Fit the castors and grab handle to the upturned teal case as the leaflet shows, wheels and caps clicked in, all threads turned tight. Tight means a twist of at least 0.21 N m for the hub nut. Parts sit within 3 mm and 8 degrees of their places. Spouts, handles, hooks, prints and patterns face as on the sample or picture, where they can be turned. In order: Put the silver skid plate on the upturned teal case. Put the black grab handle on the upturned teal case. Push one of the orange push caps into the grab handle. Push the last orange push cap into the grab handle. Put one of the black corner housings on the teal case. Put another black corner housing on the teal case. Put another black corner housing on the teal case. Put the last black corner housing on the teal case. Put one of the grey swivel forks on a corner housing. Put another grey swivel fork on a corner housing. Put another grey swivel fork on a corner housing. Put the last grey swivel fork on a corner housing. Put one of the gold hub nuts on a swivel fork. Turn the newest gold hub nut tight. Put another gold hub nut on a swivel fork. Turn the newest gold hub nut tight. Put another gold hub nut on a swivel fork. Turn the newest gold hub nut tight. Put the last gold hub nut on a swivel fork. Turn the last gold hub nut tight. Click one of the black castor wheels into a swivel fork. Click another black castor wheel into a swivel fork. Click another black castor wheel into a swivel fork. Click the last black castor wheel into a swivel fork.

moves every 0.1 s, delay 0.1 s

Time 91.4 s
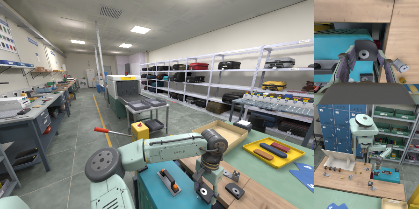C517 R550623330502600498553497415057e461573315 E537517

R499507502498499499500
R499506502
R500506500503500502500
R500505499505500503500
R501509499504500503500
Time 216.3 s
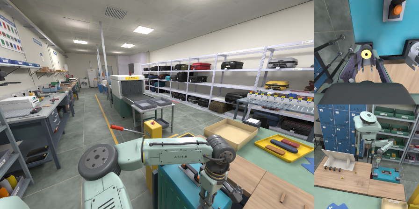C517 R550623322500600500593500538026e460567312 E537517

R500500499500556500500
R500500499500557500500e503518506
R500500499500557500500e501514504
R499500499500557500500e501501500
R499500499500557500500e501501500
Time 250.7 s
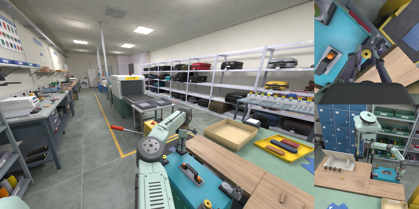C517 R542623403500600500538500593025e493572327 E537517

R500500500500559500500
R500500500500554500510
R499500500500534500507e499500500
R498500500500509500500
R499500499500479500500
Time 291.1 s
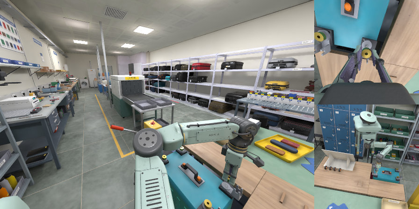C517 R581614341500600500571500571025e492562324 E537517

hold
hold
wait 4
R500509501
R500518501
R500519501
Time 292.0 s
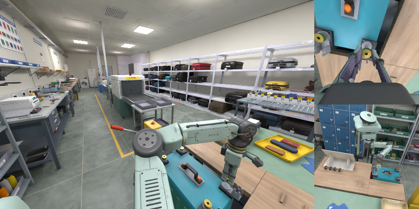C517 R581616341500600500570500571025e492562325 E537517

R500512500
R500508500
R500507500
hold
hold
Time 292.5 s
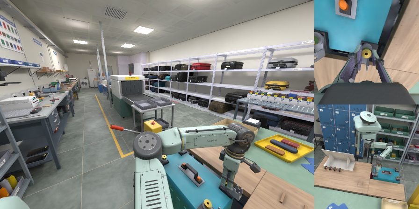C517 R581622342500600500571500571025e492566326 E537517

R500502500500522500500e500503501
R500502500500545500500
R500502500500557500500e501513504
R500502500500558500500
R500502500500558500500e501511503
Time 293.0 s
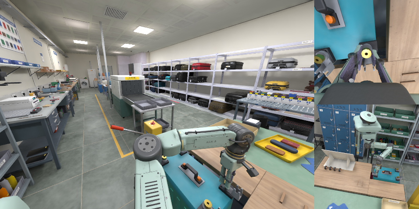C517 R581623342500600500592500539025e492569327 E537517

R500502500500556500500
R500502500500557500500
R500502500500557500500e502512503
R500502500500557500500
R500502500500558500500e501509502
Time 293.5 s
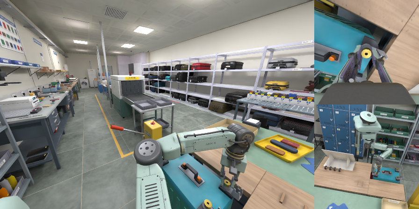C517 R581623341500600500576500435025e493575328 E537517

R500502500500558500500
R500502500500557500500e499508501
R500502500500557500500e498498499
R500502500500557500500e497492498
R499502500500558500500
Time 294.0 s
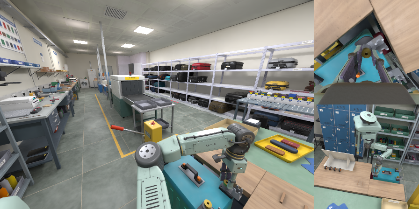C517 R581623341500600500486500401025e493578329 E537517

R499502500500557500500e499507501
R500502500500558500500
R500502500500553500510e499501500
R500502501500534500507
R501501501500510500500
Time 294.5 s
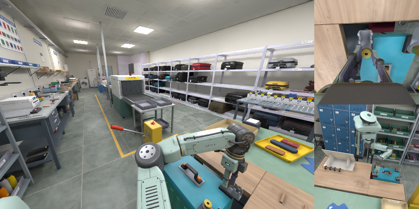C517 R581623341500600500409500458027e493579329 E537517

R501500501500479500500e499495499
R500499500500456500500
R499499500500446500500e497489498
R500500500500445500500
R500500501500443500500e498488497
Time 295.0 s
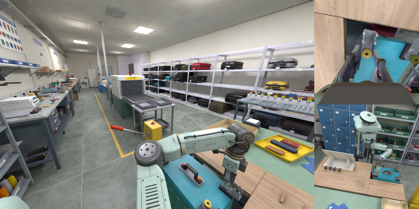C517 R581623342500600500431500427032e493576328 E537517

R500500500500444500500
R499500500500444500500e498489497
R500500500500444500500
R500500500500444500500e499486496
R500500500500444500500
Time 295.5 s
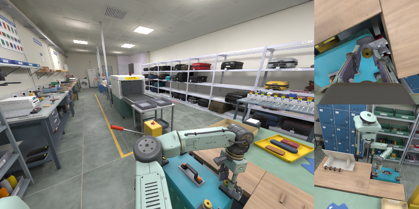C517 R581623342500600500525500403032e492571327 E537517

R499500500500444500500e499487496
R500499500500444500500
R500500499500443500500e500485495
R500500499500443500500e500497499
R499500500500443500500
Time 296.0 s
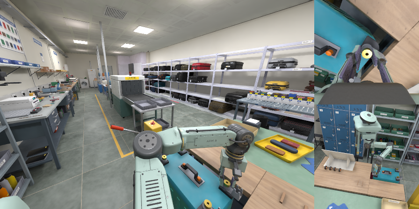C517 R581623342500600500591500459032e492564325 E537517

R500500500500444500500
R500500500500444500500e500500500
R500500499500447500483
R500500500500467500500
R501500501500490500500
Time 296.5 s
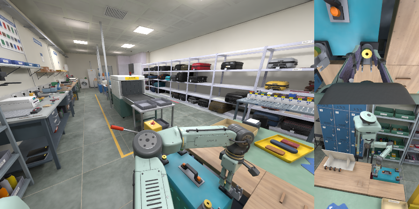C517 R581623341500600500579500561032e492563325 E537517

R501500501500521500500
R501500500500544500500
R500500500500554500500
R500500500500556500500e500513504
R500500500500557500500
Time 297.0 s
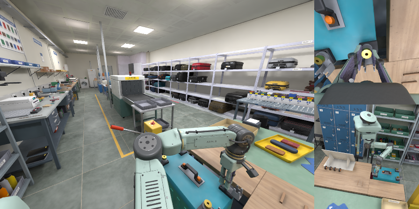C517 R581623341500600500596500528025e492568326 E537517

R500500500500556500500e500512503
R500500500500557500500e500510502
R500500500500557500500
R500500499500557500500e500509502
R500500499500556500500
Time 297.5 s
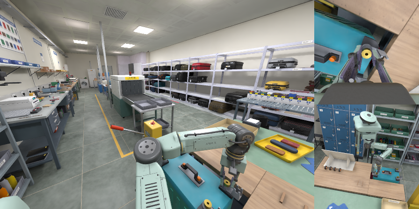C517 R581623342500600500581500442025e492574328 E537517

R500500499500557500500
R499500500500556500500e501510502
R499500500500556500500
R499500500500557500500e500507501
R499500500500556500500e497492498
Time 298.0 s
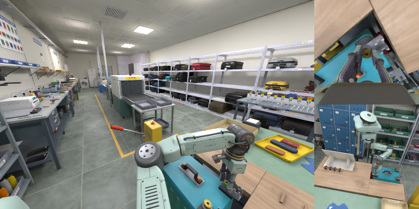C517 R581623341500600500494500400025e493579329 E537517

R499500500500557500500e498490498
R499500500500555500500
R499500500500552500500e500506501
R499500500500534500500
R499500500500514500500
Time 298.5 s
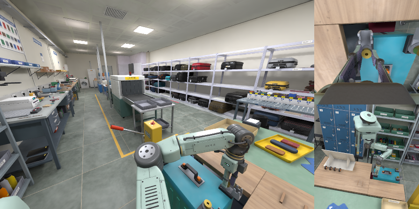C517 R581623341500600500409500459025e493579329 E537517

hold
hold
hold
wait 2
R500500500500499500510
R500500501500494500507
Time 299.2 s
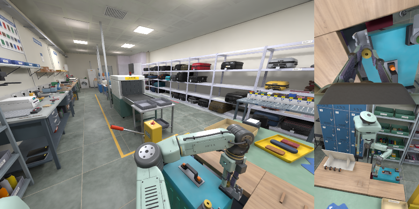C517 R581623341500600500404500471025e493579329 E537517

R501500501500476500500
R501500501500456500500e500493499
R500500500500446500500
R499500500500444500500e499490498
R499500500500443500500e498488497
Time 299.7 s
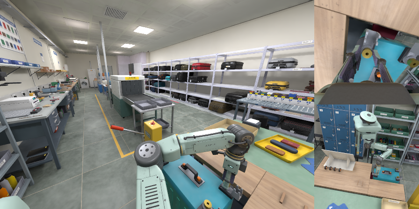C517 R581624342500600500439500421032e493577328 E537517

R500500500500443500500
R500499500500443500500e498488497
R500500500499444500500
R500500500500444500500e498489497
R500500500500444500500e497487496
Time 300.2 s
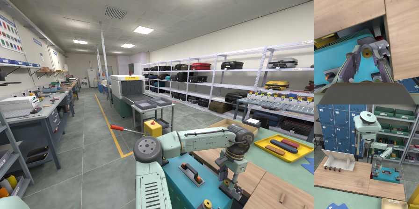C517 R581623342500600500534500406032e492572327 E537517

R499500500500444500500
R499500500500443500500e499487496
R500500500500444500500
R500499499500443500500e500485495
R500500499500443499500e499497499
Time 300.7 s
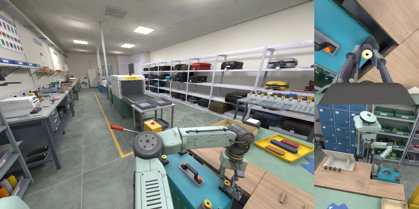C517 R581624342499600500598500478032e492565325 E537517

R500500500500443500500
R500500500500443500500
R500500500500447500483e500501500
R500500500500467500500e500510503
R501500501500491500500
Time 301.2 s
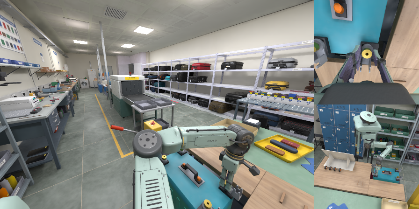C517 R581623341500600500574500567031e492563325 E537517

R501500501500521500500
R500500500500544500500e500510503
R500500500500554500500
R500500500500556500500e500511503
R500500500500556500500
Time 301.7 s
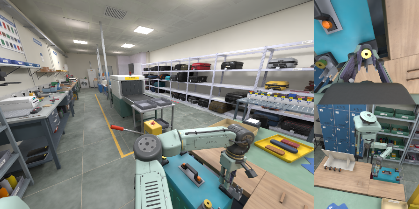C517 R581623342500600500598500518025e492569326 E537517

R500500500500557500500
R500500500500556500500e499510502
R499500500500556500500
R499500500500556500500e500509502
R499500500500558500500
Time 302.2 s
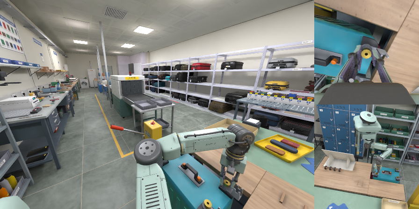C517 R581623341500600500568500427025e492575328 E537517

R499500500500557500500e500508502
R499500500500555500500
R499500500500556500500e500507501
R499500500500557500500e498494499
R499500501500557500500e498491498
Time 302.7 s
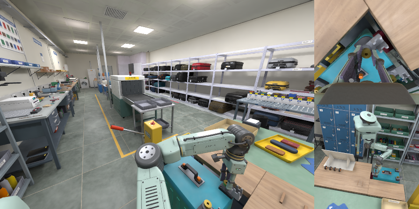C517 R581624341500600500475500403025e493580329 E537517

R499500501500557500500
R499500501500557500500e501506501
R500500501500553500510
R500500501500533500507
R501500501500509500500
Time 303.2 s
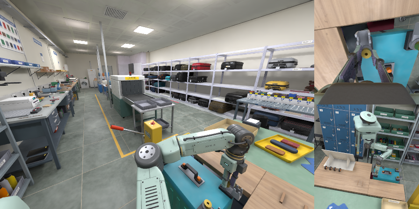C517 R581623342500600500406500466027e493580329 E537517

R501500500500479500500e499494499
R501500500500456500500
R500500500500445500500e497491498
R500500500500444500500
R500500500500444500500e498490498
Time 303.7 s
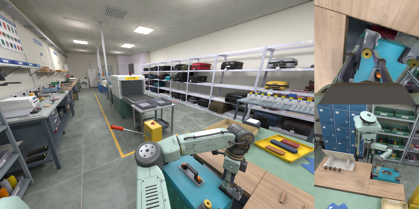C517 R581624342500600500439500421032e493578329 E537517

R500500500500443500500
R499500500500444500500e498488497
R500500500500444500500
R499499500500443500500e498489497
R500500500500444499500
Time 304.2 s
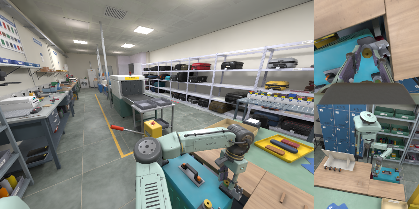C517 R581623342500600500534500406032e492573327 E537517

R500500500500443500500e498486496
R500500500500443500500
R500499500500443500500e500486496
R500500499500443500500
R499500499500443500500e500485495
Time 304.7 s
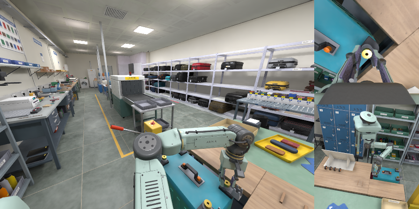C517 R581623342500600500597500478032e492567326 E537517

R500500499500443500500e498492497
R500500500500443500500e499500500
R500500500500448499500
R500500500500466500500
hold
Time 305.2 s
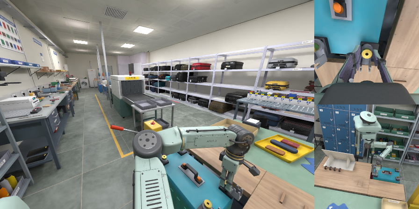C517 R581624341500600500574500567032e492564325 E537517

R500500500500498500500
hold
R500500500500500500483
R501500500500501500500
R501500501500505500500
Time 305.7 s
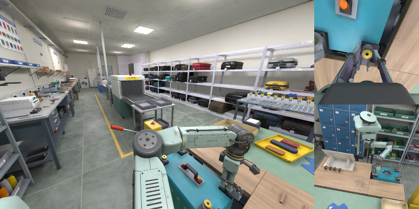C517 R581624341500600500570500571031e492563325 E537517

R501500501500524500500e501505502
R500500500500543500500
R501500500500554500500e500513504
R500500500500557500500
R500500500500558500500e501514504
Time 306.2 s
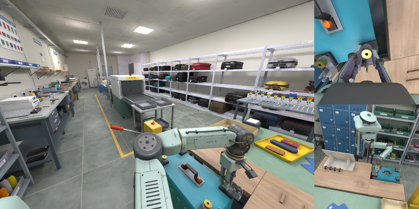C517 R581624341500600500598500518025e492567326 E537517

R500500500500556500500e501511503
R500500500500556500500
R500500500500557500500e501511503
R500500499500557500500
R500500499500557500500e501509502
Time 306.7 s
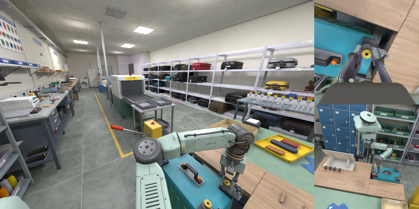C517 R581624341500600500567500426025e492573327 E537517

R500500499500556500500
R500500500500557500500e502509502
R499500500500557500500
R499500500500558500500e499507501
R499500500500557500500
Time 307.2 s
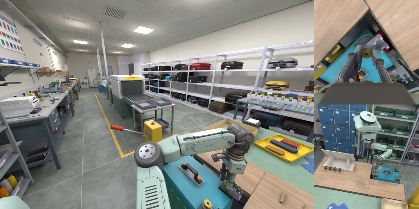C517 R581624341500600500475500403025e493579329 E537517

R499500500500557500500e499495499
R499500500500557500500e498490498
R499500500500552500510
R500500500500534500507
R501500500500509500500
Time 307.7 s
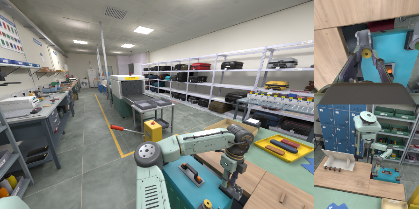C517 R581624342500600500406500465029e493578329 E537517

R501500500500479500500e499495499
R500500501500456500500
R500500501500446500500e499490498
R500500501500444500500
R500500500500444500500e499490498
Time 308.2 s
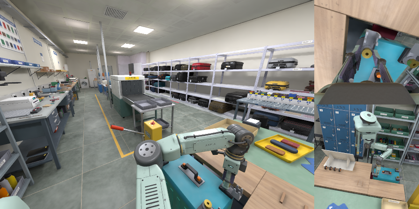C517 R581624342500600500439500421032e493576328 E537517

R499500500500443500500e498488497
R499500500500443500500
R500500500500443500500e499488497
R500500500500443500500
R500500500500444500500e499486496
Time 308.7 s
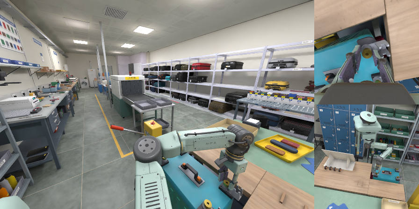C517 R581624342500600500534500406032e492571327 E537517

R499500500500444500500
R499499499500443500500e499485495
R499500499500444500500
R500500500500444499500e499495498
R500500500500444499500e499501500
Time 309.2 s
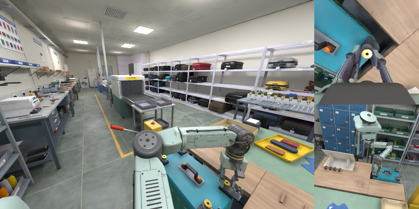C517 R580624341500600500595501469032e492564325 E537517

R500500500500443500500
R500500499500443500500e501499500
R501500500500448500483e500503501
R501500500500467500500
R501500501500490500500
